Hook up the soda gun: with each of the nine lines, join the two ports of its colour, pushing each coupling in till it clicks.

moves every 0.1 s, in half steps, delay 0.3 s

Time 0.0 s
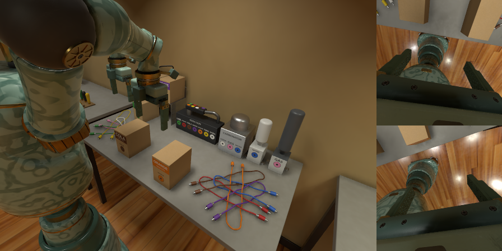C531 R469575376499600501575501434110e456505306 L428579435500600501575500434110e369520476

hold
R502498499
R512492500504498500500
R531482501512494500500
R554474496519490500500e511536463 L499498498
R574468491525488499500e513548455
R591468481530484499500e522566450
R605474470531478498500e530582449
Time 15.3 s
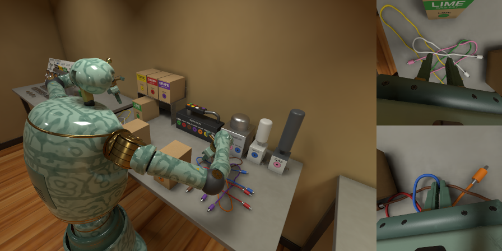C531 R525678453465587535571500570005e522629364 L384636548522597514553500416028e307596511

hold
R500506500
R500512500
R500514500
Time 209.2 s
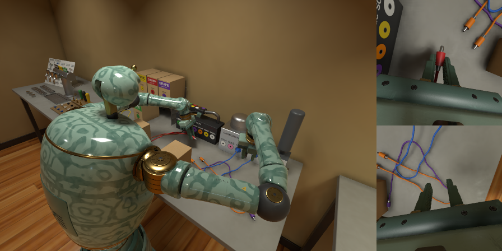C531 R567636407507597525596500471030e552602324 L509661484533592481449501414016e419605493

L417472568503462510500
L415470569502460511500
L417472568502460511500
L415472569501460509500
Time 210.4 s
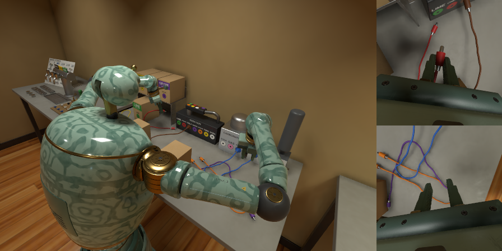C531 R567636407507597525596500471030e552602324 L457640527531594510531500405016e371588500

L420466568509460488500
L424470568510462489500
L435474567511466491500
L454480564509472492500
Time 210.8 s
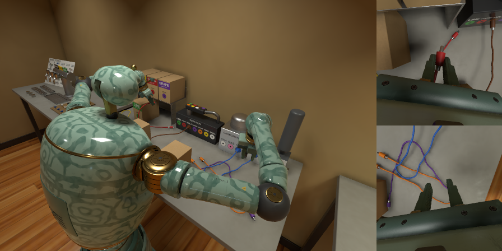C531 R567636407507597525596500471030e552602324 L440633542536590525557500418016e356590496

L475490559509480495500
L499500549506490499500e522492510
L515506540502496499500
L516506528502498499500
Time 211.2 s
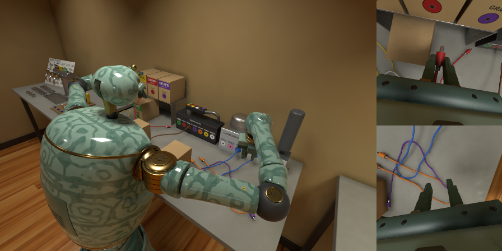C531 R567636407507597525596500471030e552602324 L426627557535585540576499435016e349591494

L511504514
L506500506
hold
hold
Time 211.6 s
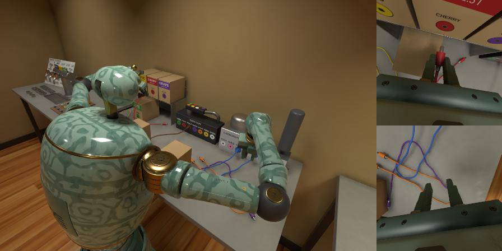C531 R567636407507597525596500471030e552602324 L428628566533584543580500439016e355591496

hold
L507498512499500503500
L515498526
L517498525
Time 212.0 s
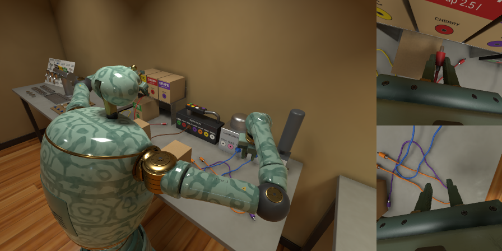C531 R567636407507597525596500471030e552602324 L428628567534583544580500439016e356591496

L513498518500502500500
L508498514
L507498512500500500500
L510498513
